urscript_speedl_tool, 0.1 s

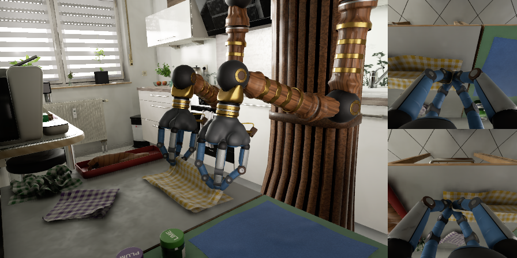R -82 297 851, -17 98 -13, -13 -16 -98, 7, tips 0 -14 177, 12 0 175, -1 12 176, -9 -1 173. L 47 295 647, -18 97 -14, 97 16 -16, 5, tips 0 12 176, 12 -1 176, -2 -12 175, -9 0 173. Base. Camera 1100, -1 22 98, 100 5 0

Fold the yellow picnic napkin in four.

speedl(in_tool([0.011, -0.014, 0.017, 0.00, 0.00, 0.00]), a=5) # right
rq_move(255) # right
set_thumb([0.000, 0.000, 0.000]) # right
set_index([0.000, 0.000, 0.000]) # right
set_middle([0.000, 0.000, 0.000]) # right
set_ring([0.000, 0.000, 0.000]) # right
speedl(in_tool([0.011, 0.013, 0.020, -0.04, 0.03, 0.00]), a=5) # left
rq_move(255) # left
set_thumb([0.000, 0.000, 0.000]) # left
set_index([0.000, 0.000, 0.000]) # left
set_middle([0.000, 0.000, 0.000]) # left
set_ring([0.000, 0.000, 0.000]) # left
set_base([0.000, 0.000, 0.00])
